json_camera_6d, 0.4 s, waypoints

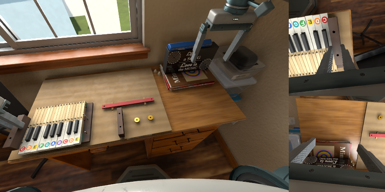R 269 -155 492, 0 61 79, -100 6 -5, 128. L -534 123 501, 0 61 79, -98 15 -12, 23. Base. Camera 577, 0 -61 -79
{"right": {"position": [0.269, -0.155, 0.492], "rotation": [0.082, 0.790, -0.608, -0.997, 0.065, -0.050], "gripper": 0.128}, "left": {"position": [-0.534, 0.123, 0.501], "rotation": [0.190, 0.779, -0.598, -0.982, 0.148, -0.120], "gripper": 0.023}, "base": [0.000, 0.000, 0.000]}

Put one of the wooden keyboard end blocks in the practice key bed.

{"right": {"position": [0.269, -0.155, 0.492], "rotation": [0.082, 0.789, -0.608, -0.997, 0.064, -0.051], "gripper": 0.128}, "left": {"position": [-0.535, 0.130, 0.510], "rotation": [0.181, 0.785, -0.593, -0.983, 0.142, -0.113], "gripper": 0.014}, "base": [0.000, 0.000, 0.000]}
